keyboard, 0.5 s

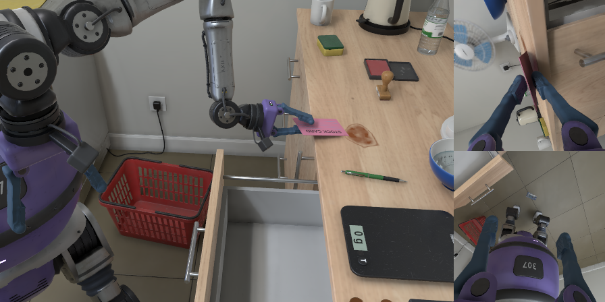R -225 429 430, 0 100 0, -76 0 -65, 100. L 200 640 913, 98 20 8, -20 98 -1, 10. Camera 1502, 0 62 78, 100 0 0

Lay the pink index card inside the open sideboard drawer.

L> a1 r11 s4 j1 x10
